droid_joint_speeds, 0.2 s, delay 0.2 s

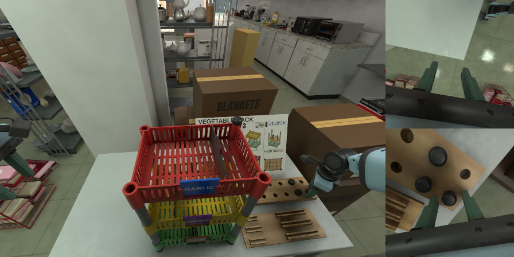R joints 90 71 -106 79 90 -55 -34, 420 -549 39, 1 0 -100, 69 -73 1, 45. L joints 145 70 -116 120 -75 93 136, 383 347 354, -1 0 -100, -100 4 1, 45. Torso joints 471. Base. Head -7 40. Camera 154 -11 660, 76 -10 -64, -13 -99 0

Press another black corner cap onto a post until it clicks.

[0.00, 0.00, 0.00, 0.00, 0.00, 0.00, 0.00, 1.00, 0.00, 0.00, 0.00, 0.00, 0.00, 0.00, 0.00, 0.59, 0.000, 0.000, 0.000, 0.00, 0.00, 0.00]
